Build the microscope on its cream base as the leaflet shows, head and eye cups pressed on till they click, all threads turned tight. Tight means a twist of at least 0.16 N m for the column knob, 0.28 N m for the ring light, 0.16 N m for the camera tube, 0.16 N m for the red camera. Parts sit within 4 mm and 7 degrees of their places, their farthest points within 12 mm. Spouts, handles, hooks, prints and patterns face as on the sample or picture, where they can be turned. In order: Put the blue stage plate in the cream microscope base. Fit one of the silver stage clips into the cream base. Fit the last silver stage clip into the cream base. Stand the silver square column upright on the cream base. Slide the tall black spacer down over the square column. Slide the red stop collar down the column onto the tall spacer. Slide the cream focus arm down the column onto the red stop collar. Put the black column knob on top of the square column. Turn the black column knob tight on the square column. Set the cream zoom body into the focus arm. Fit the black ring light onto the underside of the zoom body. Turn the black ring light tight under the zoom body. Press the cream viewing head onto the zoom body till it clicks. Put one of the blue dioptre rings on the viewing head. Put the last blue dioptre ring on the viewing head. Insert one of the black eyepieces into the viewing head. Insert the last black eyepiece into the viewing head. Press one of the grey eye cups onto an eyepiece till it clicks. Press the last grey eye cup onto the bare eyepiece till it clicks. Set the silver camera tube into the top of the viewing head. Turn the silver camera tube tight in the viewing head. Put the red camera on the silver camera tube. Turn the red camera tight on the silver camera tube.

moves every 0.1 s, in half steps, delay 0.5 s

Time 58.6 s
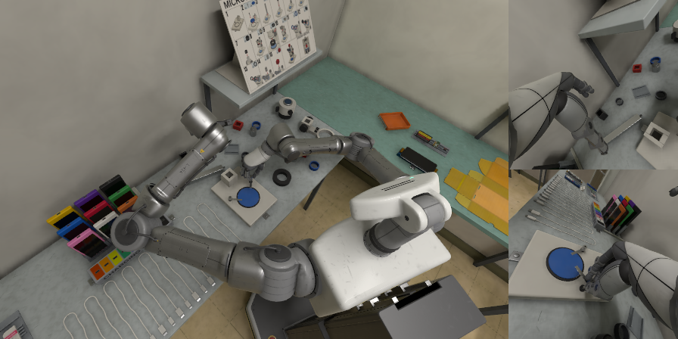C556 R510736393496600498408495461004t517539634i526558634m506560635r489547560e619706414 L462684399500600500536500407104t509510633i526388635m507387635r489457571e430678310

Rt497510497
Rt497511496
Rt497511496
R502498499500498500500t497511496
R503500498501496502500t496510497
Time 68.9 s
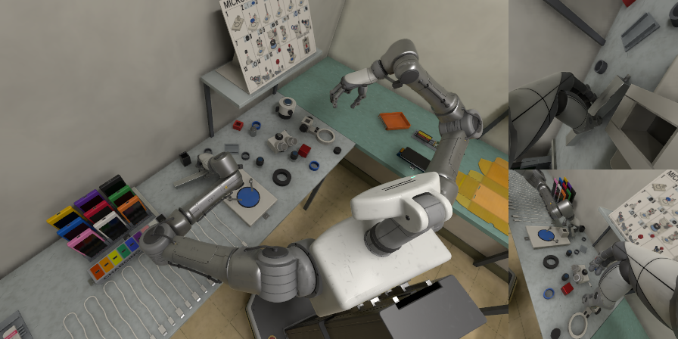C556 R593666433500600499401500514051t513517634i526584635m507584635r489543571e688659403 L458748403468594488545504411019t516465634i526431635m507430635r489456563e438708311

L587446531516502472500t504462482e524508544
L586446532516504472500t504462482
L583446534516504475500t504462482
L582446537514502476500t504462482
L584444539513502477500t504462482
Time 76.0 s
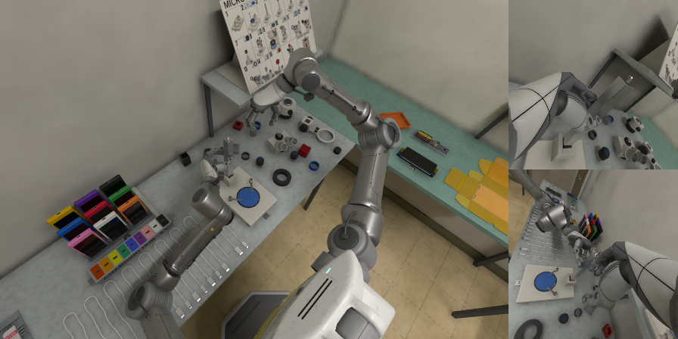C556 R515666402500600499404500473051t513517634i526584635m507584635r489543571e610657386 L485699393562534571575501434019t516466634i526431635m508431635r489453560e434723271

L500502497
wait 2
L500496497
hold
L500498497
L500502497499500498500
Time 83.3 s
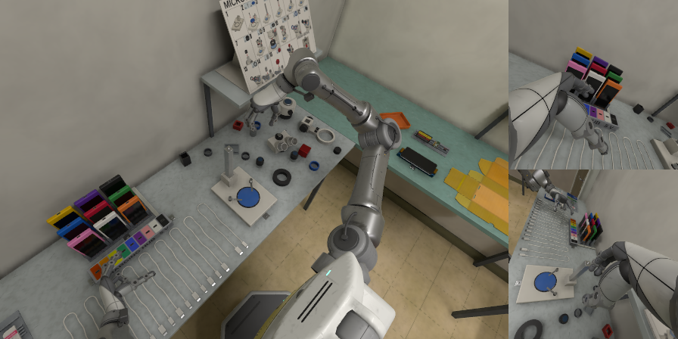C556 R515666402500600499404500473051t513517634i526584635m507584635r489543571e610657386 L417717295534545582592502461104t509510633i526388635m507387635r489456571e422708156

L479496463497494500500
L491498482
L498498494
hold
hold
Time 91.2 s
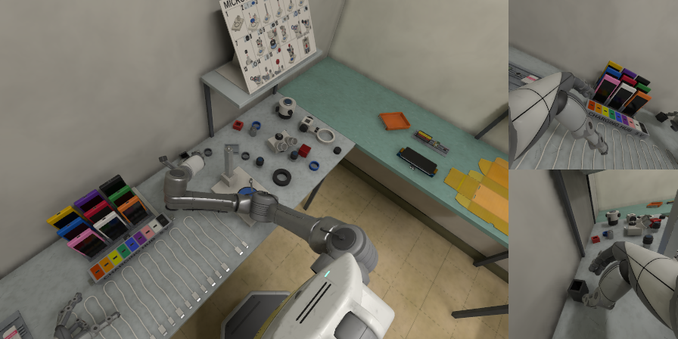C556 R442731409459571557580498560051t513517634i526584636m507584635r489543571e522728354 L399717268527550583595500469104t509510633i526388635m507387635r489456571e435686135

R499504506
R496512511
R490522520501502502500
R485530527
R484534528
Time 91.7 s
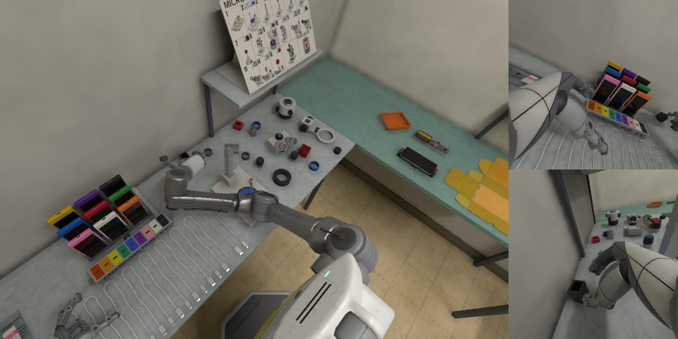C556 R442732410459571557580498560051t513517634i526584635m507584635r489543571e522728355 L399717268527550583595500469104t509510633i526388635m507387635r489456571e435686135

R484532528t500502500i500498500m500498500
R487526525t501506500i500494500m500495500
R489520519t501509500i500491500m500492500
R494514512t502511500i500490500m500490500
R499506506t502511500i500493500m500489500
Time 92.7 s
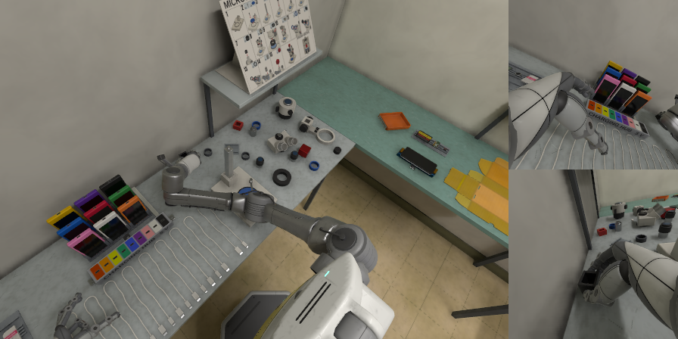C556 R435744420459571558580498560033t514526634i526575636m507575635r489543571e518726353 L399717268527550583595500469104t509510633i526388635m507387635r489456571e435686135

Rt502520494i499489497m500490497r500500497
Rt501520494r500500497
R503494500t501520494r500500497
R503484500t501520495r500501497
R503466500500498500500t501520495r500501497
R506450501501494502500t501520495r500501497e506488518
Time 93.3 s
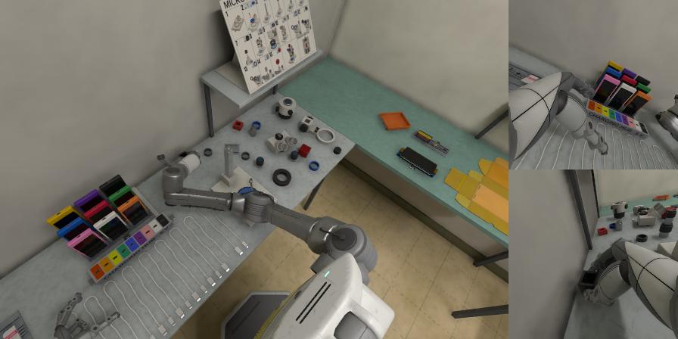C556 R435744420459571558580498560031t515527634i525574635m506574635r489544568e518725353 L399717268527550583595500469104t509510633i526388635m507387635r489456571e435686135

R510438500501486502500t501520495e519490528
R514430502503478500500t501520495r500501498e531494534
R518428501503472500500t501520495e543498535
R520432497503466500500t501521495r499502499e550500537
R524434492501464502500t501521495e553500535
R527438489501464502500t501521495e554500534
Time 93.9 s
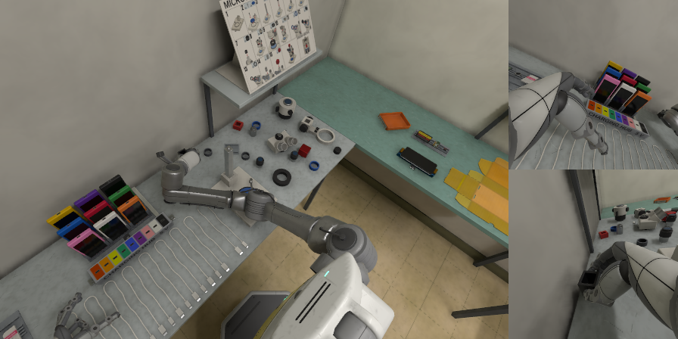C556 R435738420457570557579498561031t515527634i526573635m507574635r489545562e518724355 L399717268527550583595500469104t509510633i526388635m507387635r489456571e435686135

R531440484500464500500t501521494
R532442480500462500500t501521494
R536444475499462498500t501521494
R543442471499464498500t501520495
R551440468498464497500t501520495e553486529
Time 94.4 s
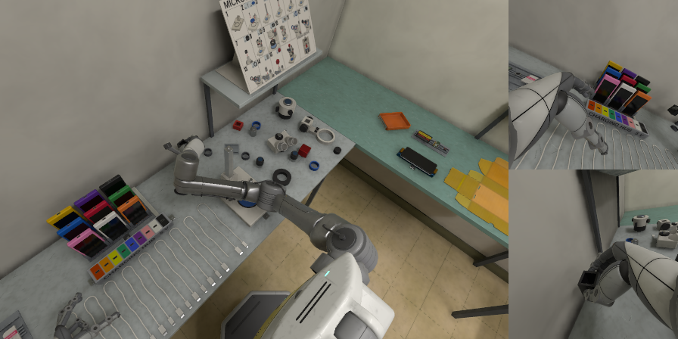C556 R439720419443569545559497580031t515527634i526573635m507574635r489547560e531724365 L399717268527550583595500469104t509510633i526388635m507387635r489456571e435686135

R557436469498464497500t501520495e555480531
R563432471499464498500t501521494e556478530
R567430476499464498500t501521494e556476530
R568430483502464499500t501520495e558472529
R567432488501464502500t501520495
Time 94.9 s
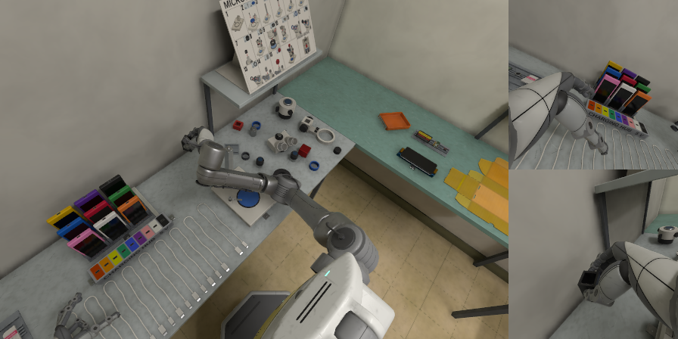C556 R447704412432570523529497596031t515527634i526573635m507574635r488547560e545723372 L399717268527550583595500469104t509510633i526388635m507387635r489456571e435686135

R563440494500464503500t501520495
R559450497498464501500t501521494
R552460495498464501500t500521494
R546470494498464501500t500521494
R541478494498464501500t500520495
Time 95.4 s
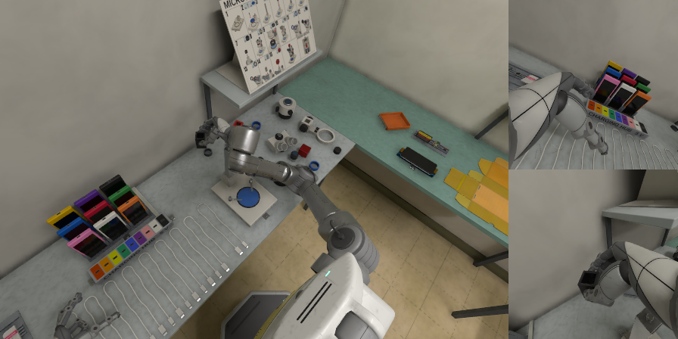C556 R462688404430571502499496600031t515527634i526573635m507574635r488547560e560717380 L399717268527550583595500469104t509510633i526388635m507387635r489456571e435686135

R537484492497464500500t500520495
R533494490497464500500t500520494
R529500488499466498500t500521494
R521506488499472498500t500521494
R515512491499478498500t500520495
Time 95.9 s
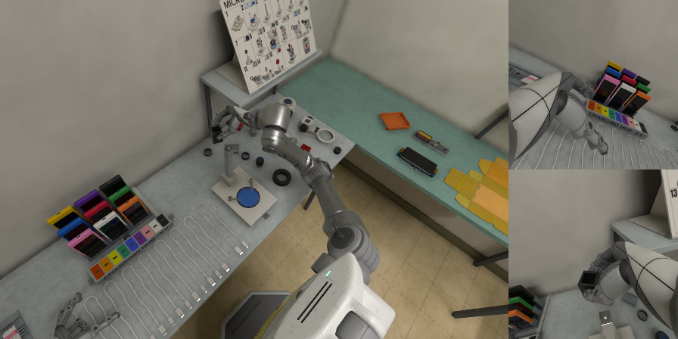C556 R477675401432570478465496594031t515527634i526573635m507574635r488547560e574712384 L399717268527550583595500469104t509510633i526388635m507387635r489456571e435686135

R511514494499486498500t500520495
R506512498t500520495
R503506498t500521494
Rt500521494
Rt500521494
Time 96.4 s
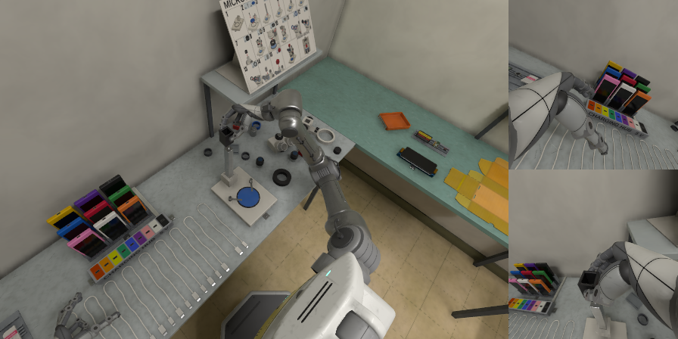C556 R486673397445570455435497576031t515527634i526573635m507574635r488547560e581711384 L399717268527550583595500469104t509510633i526388635m507387635r489456571e435686135

Rt500520494
Rt500520494
R502502499t500520495
R502508499t500520495
R502516499499498498500t500520495
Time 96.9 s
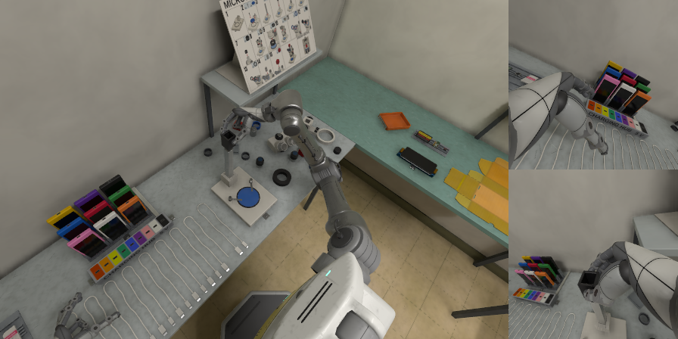C556 R487676396448571452431498572031t515527634i526573635m507574635r488547560e582712383 L399717268527550583595500469104t509510633i526388635m507387635r489456571e435686135

R500520497t500521495i499490498
R500518497t500521494
R502514499t500521494
R502510499t500521494
R502508499t500520494
R503506500t499520494
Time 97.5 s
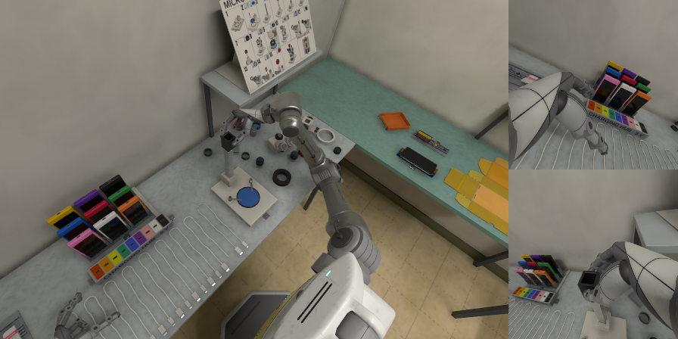C556 R487679396449571451430499572031t515526634i526573635m507574635r488547560e583713383 L399717268527550583595500469104t509510633i526388635m507387635r489456571e435686135

R503504500t499520494
Rt499520495
Rt499520495
R503498498t499520495
Rt499521494
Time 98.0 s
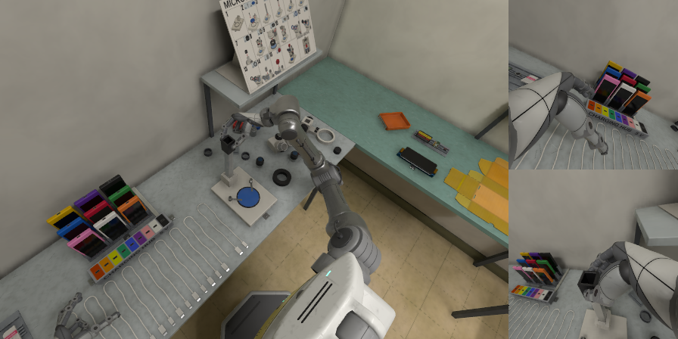C556 R487682395449571451430499572031t515527634i526573636m507574635r488547560e583716381 L399717268527550583595500469104t509510633i526388635m507387635r489456571e435686135

R502500499t499521494
R502508499t499521494
R502518499t499521494
R503534500t499521494
R504548499t499521494
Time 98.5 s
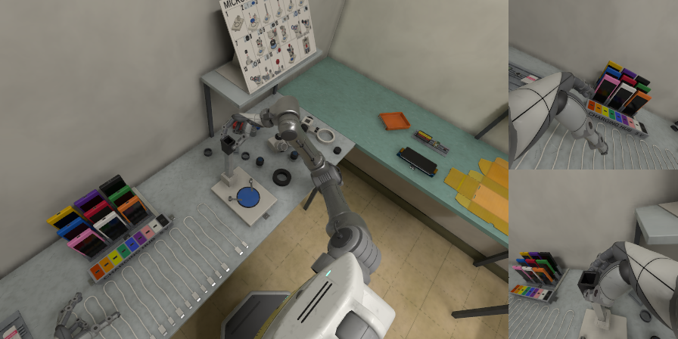C556 R487683396449571451430499572031t515526634i526573636m507574635r488547560e584717381 L399717268527550583595500469104t509510633i526388635m507387635r489456571e435686135

R503558498t499521494e506540472
R502562499t499520494
R502562499t499520494
R502562499t499521494
R502564499t499521495
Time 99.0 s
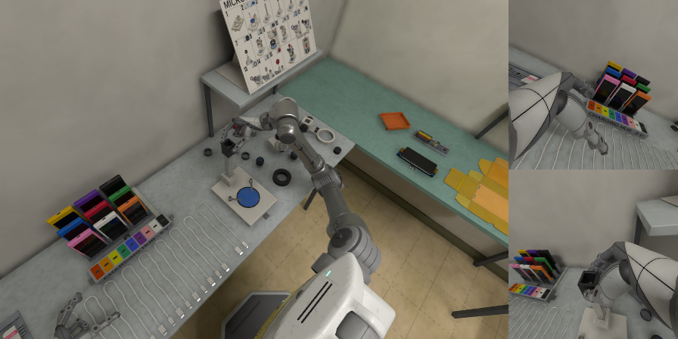C556 R487689396449571451430499572031t515526634i526573636m507574635r488547560e585719379 L399717268527550583595500469104t509510633i526388635m507387635r489456571e435686135

R502564499t499520495
R503562500t499520495
R502560499t499521494
R502552499t499521494
R503542500t499521494e501522479
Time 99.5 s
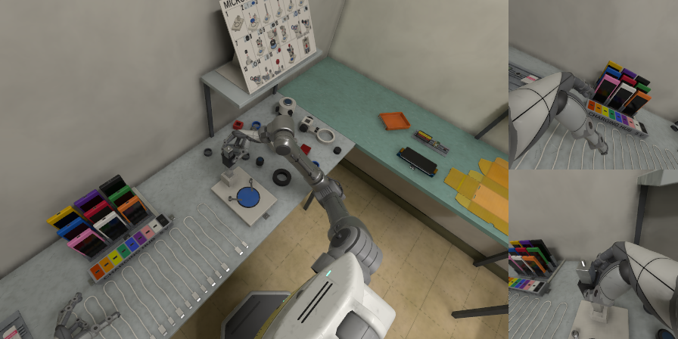C556 R487706396449571451430499572031t515526634i526573636m507574635r488547560e588730371 L399717268527550583595500469104t509510633i526388635m507387635r489456571e435686135

R502528499t499521494
R502518499t499521494
R502508499t499521494
R502504499t499521494
Rt499521494
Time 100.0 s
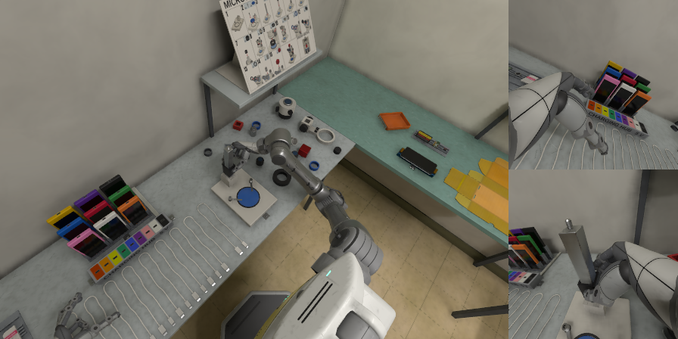C556 R487721396449571451430499571031t515526634i526573636m507574635r488547560e592738364 L399717268527550583595500469104t509510633i526388635m507387635r489456571e435686135

Rt499520495
Rt499520495m499491497
Rt499520495
Rt499520494
Rt499521494
Rt499516496i499492498m500493498
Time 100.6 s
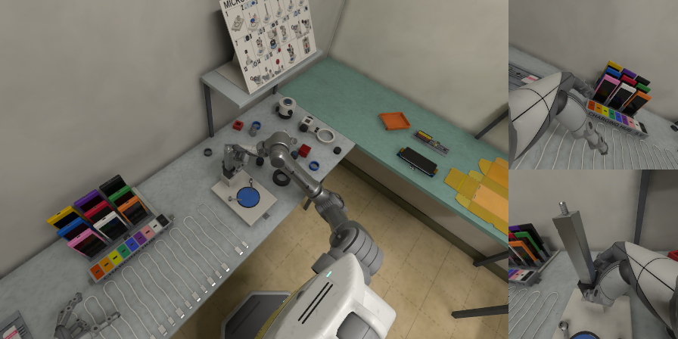C556 R487725396449571451430499572031t515526634i526573636m507574635r488547560e592740361 L399717268527550583595500469104t509510633i526388635m507387635r489456571e435686135

R502502499t500505499i500497499m500498499
R502500499t500499500i500501500m500501500
hold
R503498500i500501500m500501500
R508492504t500499500i500501500m500501500
R512484509t500498500i500503500m500503500
R521472517t499494500i500508500m500506500r500499503
R527464525t500499500i500503500m500502500r500498505
R528466536502504499500t499497500i499504500m500503500r500499506
R527476548502512499500t499495500i499505500m500505500r501499506
R521492562503522498500t499493500i499507500m500508500r501499505
R516506576504528495500t499495500i500505500r500498504
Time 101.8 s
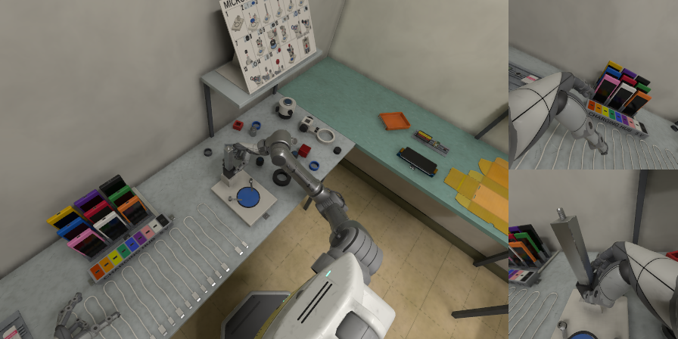C556 R488724397449571451430499572036t514524634i526576636m507576635r488547560e593739362 L399717268527550583595500469104t509510633i526388635m507387635r489456571e435686135

R511516583504534495500
R506518586505536494500
R506520586504538492500r500500501
R506520586504538492500
R505520585505538494500
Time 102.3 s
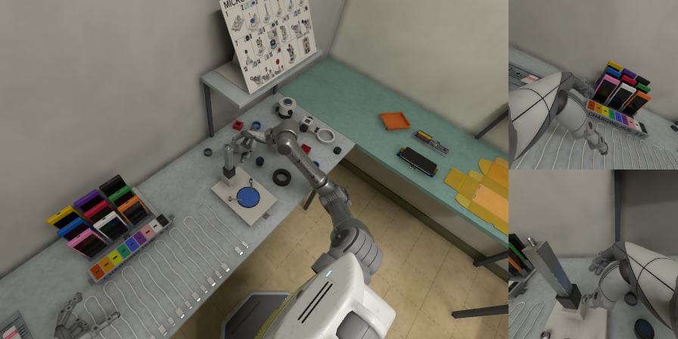C556 R495718411445572458439499579054t513516634i525586636m507586635r489544569e595734367 L399717268527550583595500469104t509510633i526388635m507387635r489456571e435686135

R506520582504540492500
R505520578504540492500
R506522576504538492500
R508524572502538493500
R508524569502540493500
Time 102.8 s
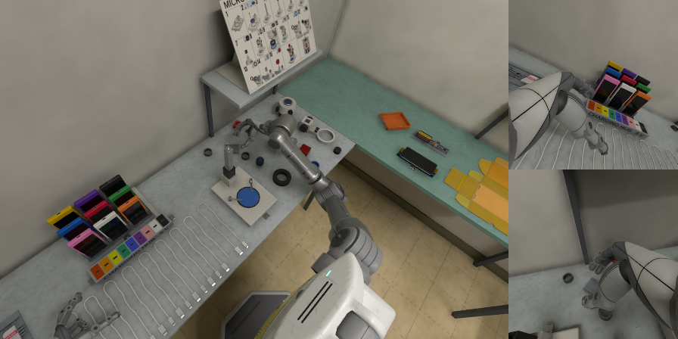C556 R496723435440577479467500595057t513514634i526587636m507587635r489543571e591732369 L399717268527550583595500469104t509510633i526388635m507387635r489456571e435686135

R508526565502540493500
R506526563502538493500
R506524559502538493500
R505522552501534494500
R504516538502526496500
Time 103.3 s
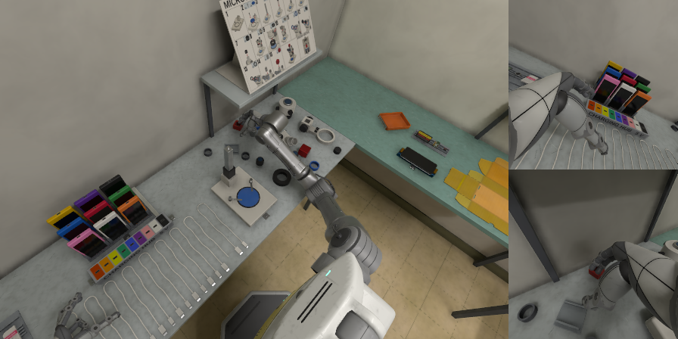C556 R498729455441581499498500600057t513514634i526587636m507587635r489543571e581731372 L399717268527550583595500469104t509510633i526388635m507387635r489456571e435686135

R503510523502518496500
R500504510
hold
hold
hold
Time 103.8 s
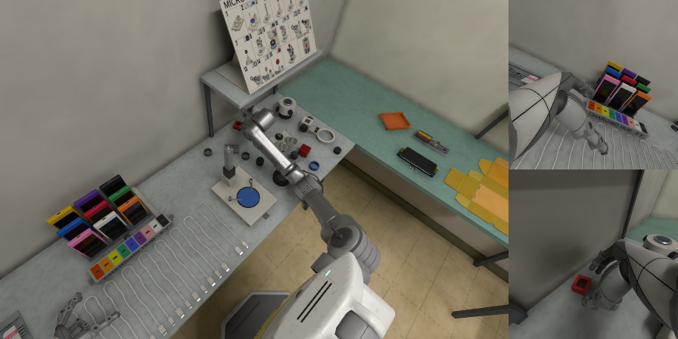C556 R500736474450584519534499594057t513514634i526587636m507587635r489543571e568728374 L399717268527550583595500469104t509510633i526388635m507387635r489456571e435686135

R498506501501502502500
R494514505
R491522507500502500500
R485528509500502500500
R482532509
R482532509t500502500i500498500m500498500
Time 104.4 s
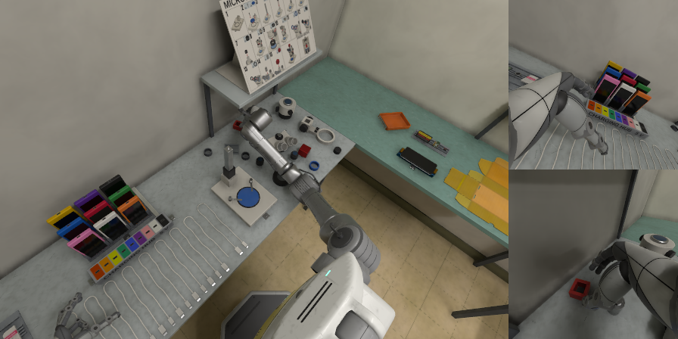C556 R500737476452585522539498592057t513514634i526587636m507587635r489543571e564727374 L399717268527550583595500469104t509510633i526388635m507387635r489456571e435686135

R488528507t501505500i500495500m500495500
R491520505t501509500i500492500m500492500
R494512502t502510500i500490500m500490500
R497506500t502511500i500489500m500489500
Rt501505500i500494500m500495500
